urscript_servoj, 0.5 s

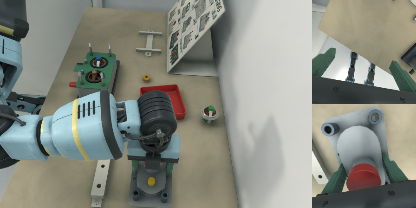R joints -2 105 44 69 100 -99 -77, 463 -649 66, 1 1 -100, 92 -38 0, 68. L joints 155 21 -79 85 -62 112 -107, 472 81 233, 0 0 -100, 0 -100 0, 110. Torso joints 273. Base. Camera 338 -941 661, 26 61 -75, 94 -33 5
servoj([-0.0388, 1.8368, 0.7659, 1.2082, 1.7415, -1.7266, -1.3513]) # right
rq_move(98) # right
servoj([2.7027, 0.3578, -1.3751, 1.4833, -1.0875, 1.9569, -1.8700]) # left
rq_move(0) # left
set_torso([0.273])
set_base([0.000, 0.000, 0.0000])

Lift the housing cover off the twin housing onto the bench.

servoj([-0.0906, 1.8037, 0.7352, 1.2470, 1.7422, -1.6426, -1.3407]) # right
rq_move(127) # right
servoj([2.7027, 0.3588, -1.3749, 1.4849, -1.0870, 1.9567, -1.8695]) # left
set_base([0.000, 0.000, -0.0001])
